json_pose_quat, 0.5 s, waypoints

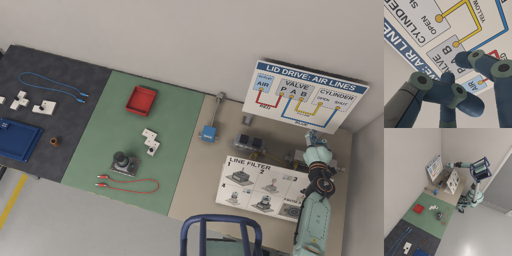R 559 -44 348, 93 3 -35, -19 88 -43, 26, tips 0 28 102, 15 9 146, -15 8 146. Base. Camera 36 292 1408, 37 11 -92, 28 -96 0
{"arm": {"position": [0.559, -0.044, 0.348], "rotation": [0.554, -0.207, 0.797, -0.126], "gripper": 0.026, "thumb": [0.000, 0.028, 0.102], "index": [0.015, 0.009, 0.146], "middle": [-0.015, 0.008, 0.146]}, "base": [0.000, 0.000, 0.000]}

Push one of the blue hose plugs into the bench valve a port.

{"arm": {"position": [0.559, 0.060, 0.347], "rotation": [0.427, -0.010, 0.855, -0.296], "index": [0.016, 0.009, 0.146]}}
